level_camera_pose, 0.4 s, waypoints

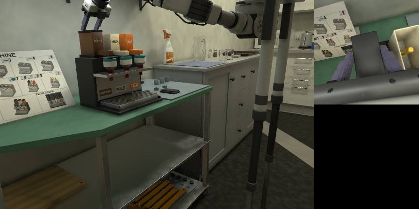R -295 -52 1082, -50 77 40, 62 0 78, 57. Base. Camera 1103, -1 27 96, 100 3 0
R426487520450577540562500578057 B500500500

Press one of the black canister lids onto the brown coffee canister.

R426488520450577540562500578068
